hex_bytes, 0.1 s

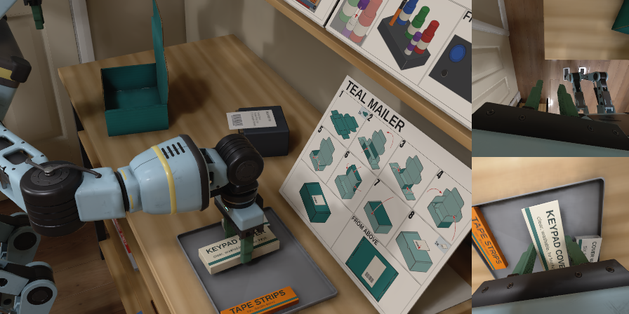R 4 811 822, 0 100 0, -46 0 89, 55. L -567 685 1605, 1 100 0, 21 0 -98, 30. Base. Camera 1667, 0 59 81, 100 0 0

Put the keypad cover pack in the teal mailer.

82D8ED78C7E37D275F8D3800800800800800800B9E800800800
